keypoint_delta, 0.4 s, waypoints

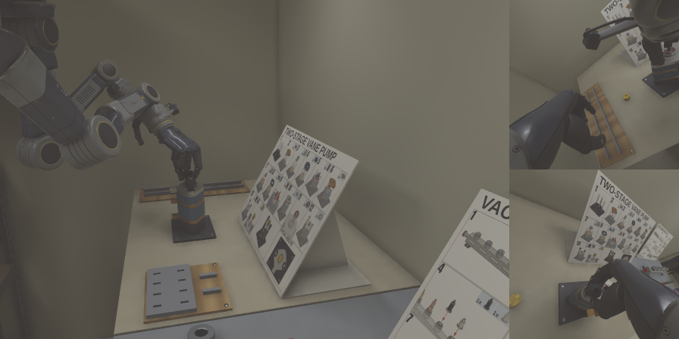R -189 319 1077, -1 100 -1, 92 0 -38, 9, tips 6 34 122, 23 59 125, 6 57 124, -10 42 56, -22 41 51. L -328 255 1264, 1 100 0, -97 1 -23, 28, tips 15 -17 124, 15 -76 125, 7 -43 74, -10 -40 66, -21 -39 60. Base. Camera 1308, -1 27 96, 100 2 0

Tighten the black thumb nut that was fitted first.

R500495500509500496492500502t519527488i497483493m499489495r500502499l500501500 L500500500495500498504500500t500500500i500500500m500499499r500500499l500500500 B500500500
